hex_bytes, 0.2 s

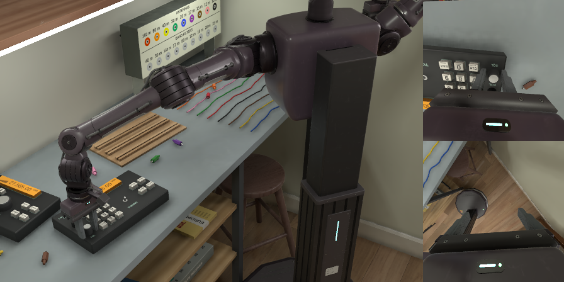R 586 708 1842, 0 100 0, 95 0 31, 110. L -370 983 1113, 0 100 0, -63 0 -77, 34. Base. Camera 1038, -1 53 85, 100 3 0

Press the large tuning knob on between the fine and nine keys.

8008008008008008000007F87FA801800800800B10800800800
